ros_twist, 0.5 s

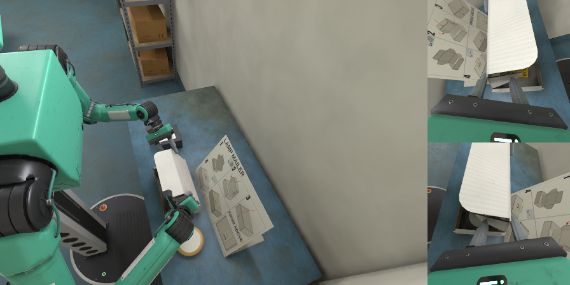R 432 -162 185, 20 69 -69, 85 23 48, 47. L 415 62 186, 31 -65 -69, -87 10 -48, 47. Base. Camera 384 -505 1039, 22 55 -81, 96 -28 8

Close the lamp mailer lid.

right_twist: {linear: {x: -0.081, y: -0.007, z: -0.065}, angular: {x: -0.15, y: -0.22, z: 0.26}}
right_gripper: {position: 0.051}
left_twist: {linear: {x: -0.081, y: -0.005, z: -0.066}, angular: {x: 0.19, y: -0.18, z: -0.27}}
left_gripper: {position: 0.051}
cmd_vel: {linear: {x: 0.000, y: 0.000}, angular: {z: 0.000}}
